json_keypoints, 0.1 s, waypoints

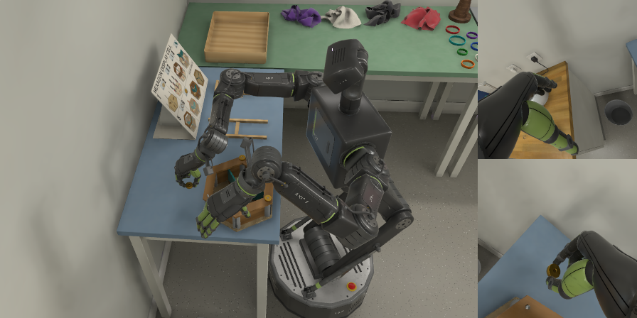R 581 -10 1027, 1 1 -100, 97 -26 1, 11, tips 15 27 124, 15 62 125, 7 44 64, -10 41 57, -22 41 52. L 523 341 1286, -1 0 -100, -100 0 1, 96, tips 15 12 123, 21 -106 124, 4 -106 125, -13 -107 122, -28 -104 102. Base. Camera 621 955 2207, -15 -65 -75, -97 26 -3
{"right": {"points": [580.1, -10.3, 1147.0, 566.5, -5.5, 1026.8, 596.3, -13.6, 1027.1], "thumb": [14.9, 27.5, 124.1], "index": [15.4, 62.4, 125.5], "middle": [6.5, 44.2, 63.6], "ring": [-10.1, 40.7, 57.1], "little": [-21.5, 41.4, 51.6]}, "left": {"points": [524.6, 341.4, 1406.4, 465.0, 341.5, 1287.2, 581.0, 341.5, 1285.7], "thumb": [15.1, 12.0, 123.1], "index": [21.1, -105.7, 124.2], "middle": [4.0, -106.2, 125.3], "ring": [-12.5, -106.9, 121.5], "little": [-28.1, -104.4, 102.2]}, "base": [0.0, 0.0, 0.000]}

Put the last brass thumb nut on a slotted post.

{"right": {"points": [555.6, -0.9, 1147.5, 546.5, 2.3, 1027.5, 565.6, -3.7, 1027.6], "thumb": [16.1, 44.0, 119.6], "index": [17.3, 47.3, 120.6], "middle": [6.5, 45.2, 62.9], "ring": [-10.0, 42.6, 56.2], "little": [-20.8, 40.6, 52.3]}, "left": {"points": [523.4, 340.9, 1406.5, 465.3, 340.9, 1286.5, 581.3, 340.9, 1286.4]}, "base": [0.1, 0.0, 0.000]}
